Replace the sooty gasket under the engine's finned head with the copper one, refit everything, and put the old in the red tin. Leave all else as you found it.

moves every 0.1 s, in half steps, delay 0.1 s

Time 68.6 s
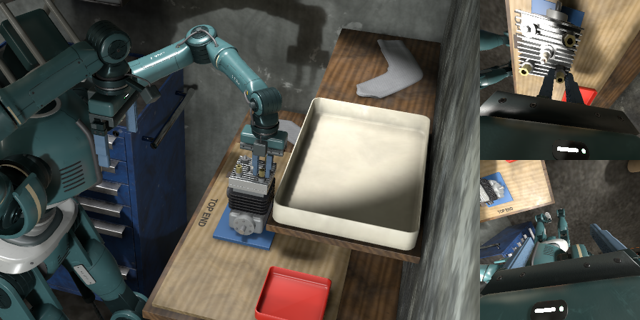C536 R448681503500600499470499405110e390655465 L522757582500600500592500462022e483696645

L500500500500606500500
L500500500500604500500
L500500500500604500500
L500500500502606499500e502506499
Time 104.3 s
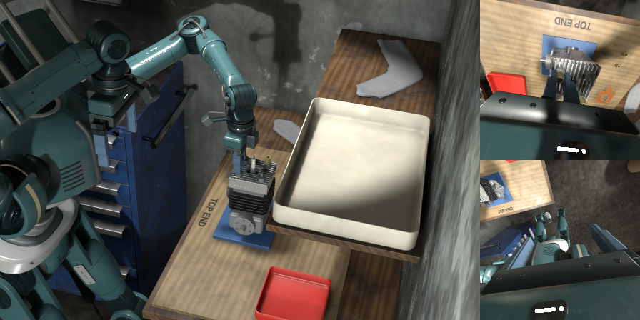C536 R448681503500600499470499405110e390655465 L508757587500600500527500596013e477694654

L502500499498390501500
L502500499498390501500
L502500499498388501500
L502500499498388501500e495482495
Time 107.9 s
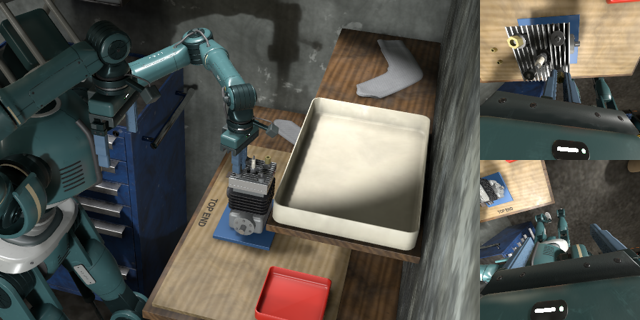C536 R448681503500600499470499405110e390655465 L508756587500600500454500411013e479703656

L500498500498388501500
L500498500498390501500
L500498500498388501500e496488501
L500498500498388501500
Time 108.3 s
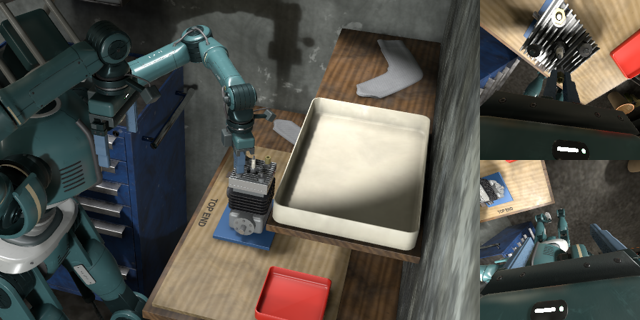C536 R448681503500600499470499405110e390655465 L508756587500600501535501406013e479701655

L500498500498388501500
L500498500498390501500e494486502
L500498500498390501500
L502496499498388499500
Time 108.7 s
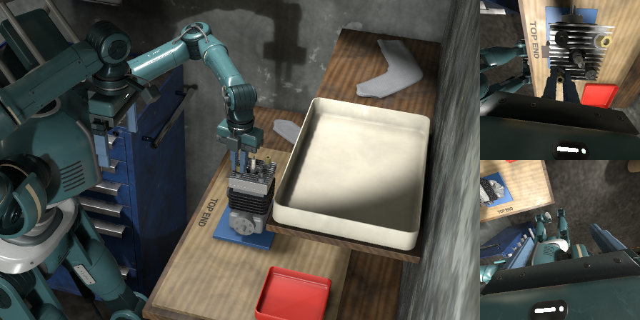C536 R448681503500600499470499405110e390655465 L508756587500600501593501463013e478698655

L502496499498388499500
L502496499498390499500e494486502
L502496499498390499500
L502496499498390499500
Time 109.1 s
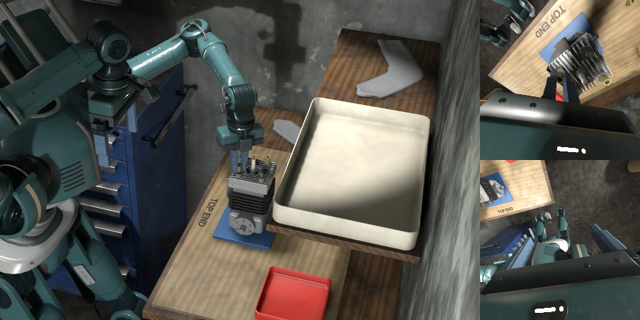C536 R448681503500600499470499405110e390655465 L508756587499600501590500545013e478696654

L502496499498388499500
L502496499498390499500e494484500
L502496499498388499500
L502494499498388499500
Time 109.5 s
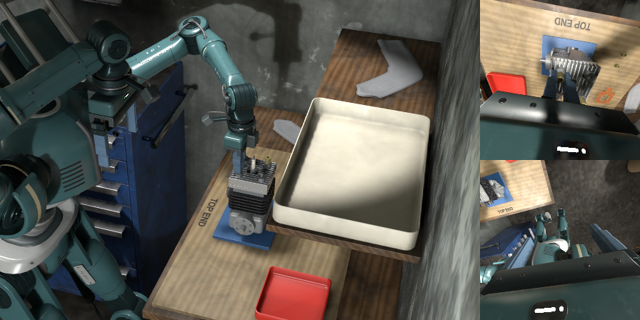C536 R448681503500600499470499405110e390655465 L508756587499600501527500596013e477693654

L502494499499390498500
L502494499499388498500e493482498
L502494499498388499500
L502494499499388498500
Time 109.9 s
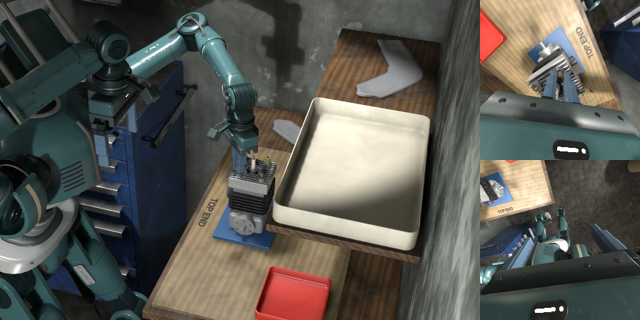C536 R448681503500600499470499405110e390655465 L508756587499600500447499585013e476691653

L502494499499390498500e493480496
L500496500498398501500
L500500500498434501500
hold
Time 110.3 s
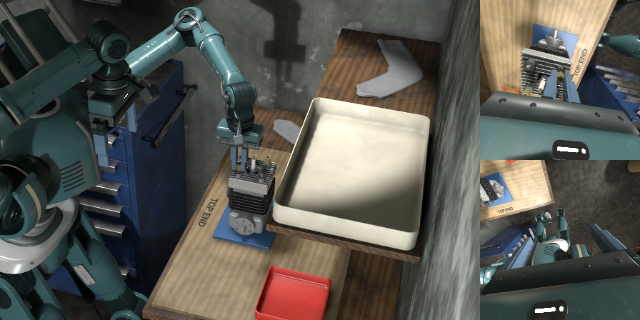C536 R448681503500600499470499405110e390655465 L508755587500600500402500519013e475687653

hold
hold
hold
L501468510
L502440524501508502500
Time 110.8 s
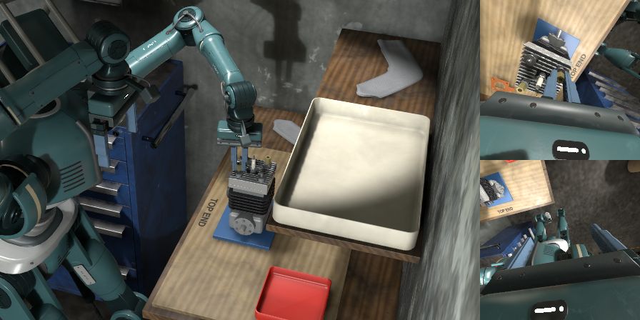C536 R448681503500600499470499405110e390655465 L508755587500600500400500509013e475687653

L504452555502546499500
L508484585502586499500e468526560
L513506598502604499500e466540567
L517522595502610499500e468546560
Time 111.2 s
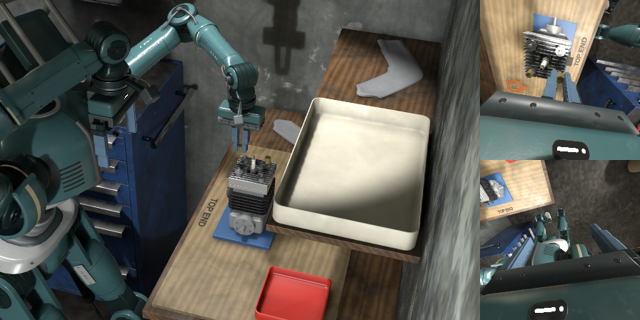C536 R448681503500600499470499405110e390655465 L509747598500600500409500541013e469689661

L521544581502610499500e475548548
L525562566502608499500e484544533
L528578551502608499500e493540520
L530586542501612498500e499536513
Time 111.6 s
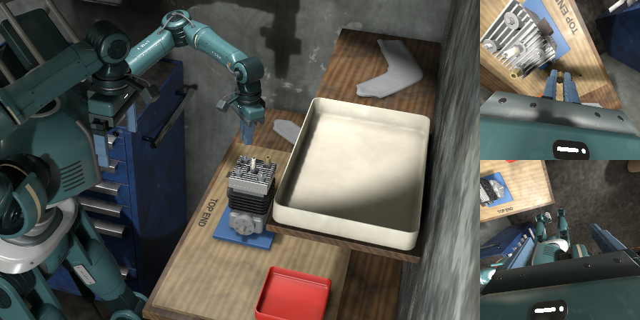C536 R448681503500600499470499405110e390655465 L513756616500600500467500595013e464699672

L530588537501610498500e504538507
L530586537499608498500e505540505
L530588537500610500500
L530586536501604498500
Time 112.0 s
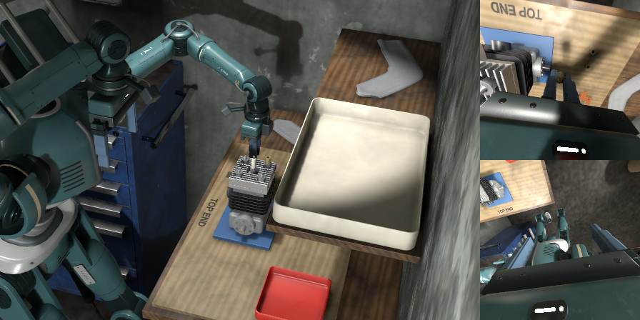C536 R448681503500600499470499405110e390655465 L520775624500600500547500588013e465707674

L528588536499564498500
L528586534499524498500
L521580525
L512570513
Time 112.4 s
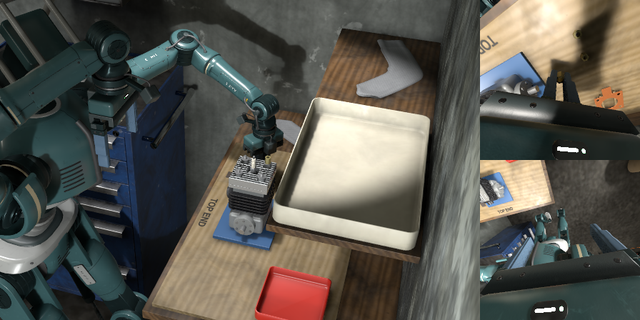C536 R448681503500600499470499405110e390655465 L526794632500600500584500555013e468714672

L503550505
L501528502
L500510500
hold
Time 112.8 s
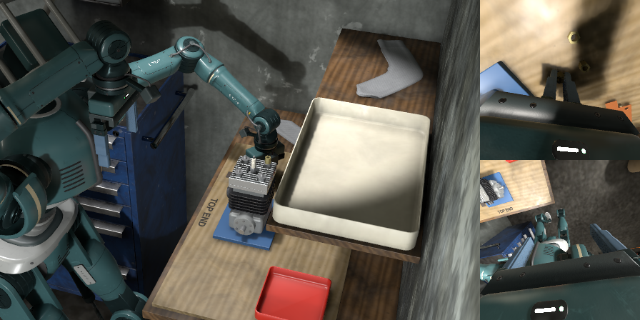C536 R448681503500600499470499405110e390655465 L527806635500600500584500554013e470717670

hold
L500504500501498502515
hold
L500502500500500500500
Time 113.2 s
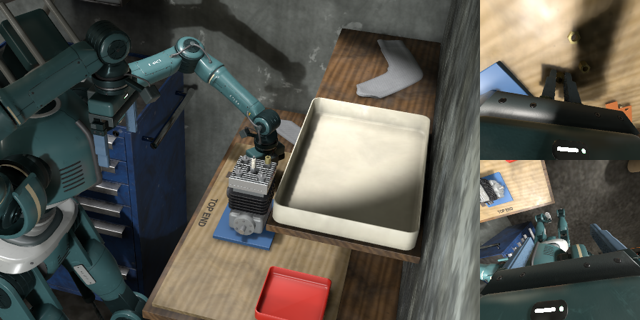C536 R448681503500600499470499405110e390655465 L527806635500600500584500555020e471717670

hold
hold
hold
L499466498
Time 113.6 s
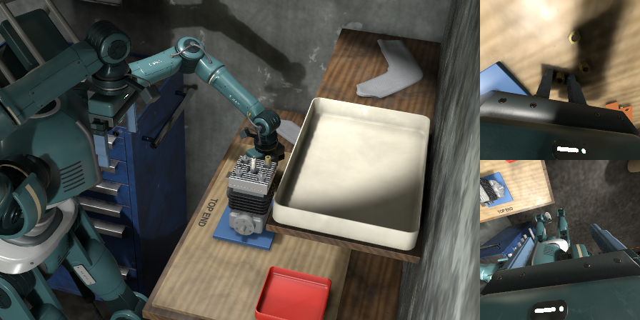C536 R448681503500600499470499405110e390655465 L527806634500600500584500555028e471717670

L499432496500508500500
L500416484500544500500
L499416471500586500500
L501418463502604499500
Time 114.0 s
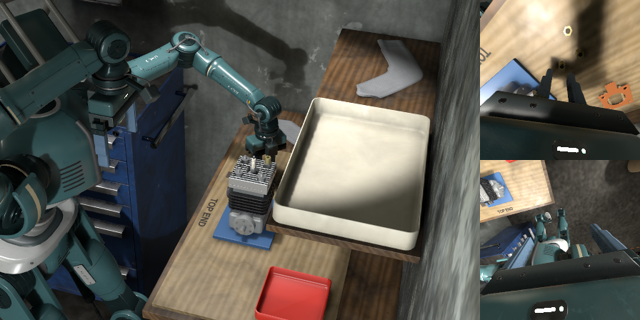C536 R448681503500600499470499405110e390655465 L527792632500600500594500534028e468714672

L500420461502608499500e506470490
L499420457502608499500
L499422457502608499500
L499422457501608502500
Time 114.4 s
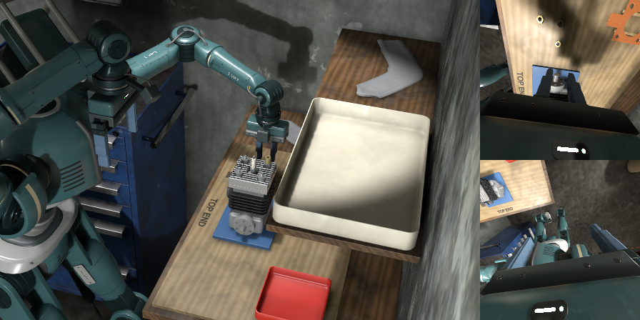C536 R448681503500600499470499405110e390655465 L527774623501600500589499455028e469709670

L500422459501606502500
L499420457500608500500e514468476
L499422455502608499500
L499432449502606499500
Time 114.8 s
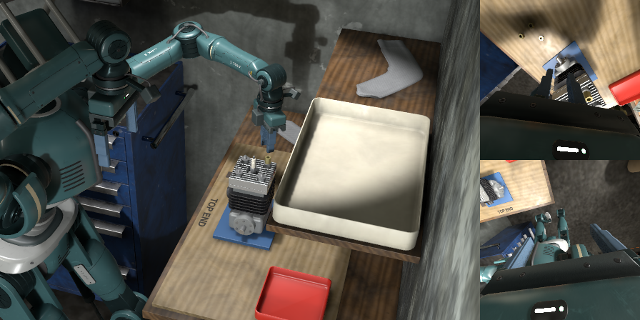C536 R448681503500600499470499405110e390655465 L527757614500600500528500404028e472703666

L498448438500600500500
L499476432500564500500
L500500436500522500500e522486459
L500506461
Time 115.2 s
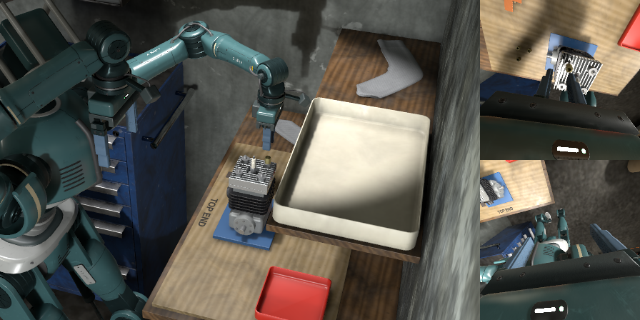C536 R448681503500600499470499405110e390654465 L527748600500600500471500404028e477699657

L501502487
hold
hold
L500524500
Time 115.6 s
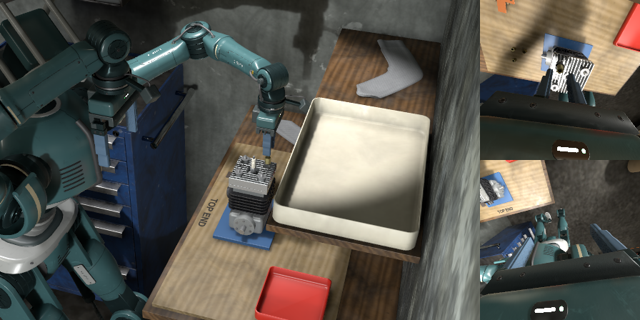C536 R448681503500600499470499405110e390655465 L527748597500600500471500404028e479698654

L500546500
L501546502
L501532502
L500516500
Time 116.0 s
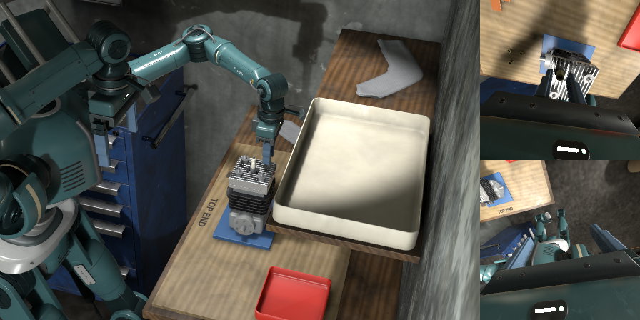C536 R448681503500600499470499405110e390655465 L527756597500600500471500404028e479700655

L500506500
hold
L500500500500500500472
hold
